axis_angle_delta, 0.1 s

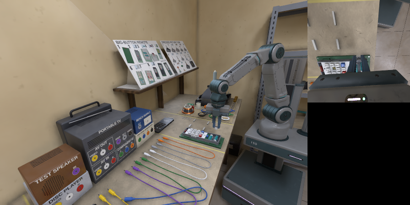R 462 -192 66, -1 0 -100, -29 96 0, 14. Base. Camera 1153 122 479, -60 -73 -33, -75 66 -9

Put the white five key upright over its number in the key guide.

position: 4.1 -4.3 0.1; rotation: 0.07 -0.01 -1.00 1.6; gripper: 1.2
base: 0.0 0.0 0.0
